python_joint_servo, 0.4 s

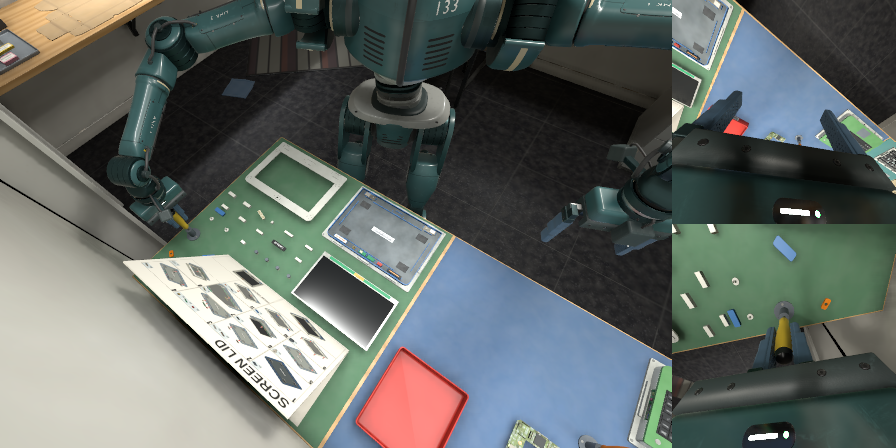R joints 73 67 -93 69 -90 71 -64, 466 -515 90, 0 0 -100, 92 -40 -1, 19. L joints 126 66 -124 102 -77 87 -149, 436 368 292, 0 0 -100, 0 100 0, 110. Torso joints 465. Base. Camera 755 20 802, -45 -15 -88, -23 97 -4
right.servo_j([1.277, 1.171, -1.615, 1.207, -1.563, 1.239, -1.119])
right.gripper.move(0.019)
left.servo_j([2.197, 1.157, -2.162, 1.778, -1.338, 1.517, -2.599])
left.gripper.move(0.110)
torso.move(0.465)
base.move(0.000, 0.000, 0.000)

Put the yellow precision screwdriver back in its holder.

right.servo_j([1.274, 1.177, -1.614, 1.215, -1.563, 1.230, -1.117])
right.gripper.move(0.034)
